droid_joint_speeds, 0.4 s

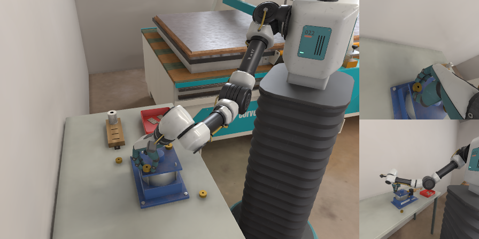R joints 44 1 55 -36 -95 82, 579 -346 144, 0 1 -100, 4 -100 -1, 26, tips 13 27 124, 23 67 125, 5 68 126, -10 43 56, -22 42 51. Torso joints 457. Base. Camera 1114 103 754, -72 -44 -53, -52 86 -1

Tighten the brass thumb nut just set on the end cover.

[-0.52, 0.27, 1.00, 0.93, 0.60, -1.94, 0.68, 0.002, 0.000, 0.000, 0.000, -0.001, 0.000, 0.001, -0.003, 0.000, 0.000, -0.004, 0.012, -0.001, -0.005, 0.016, 0.000, 0.000, 0.000, 0.000]
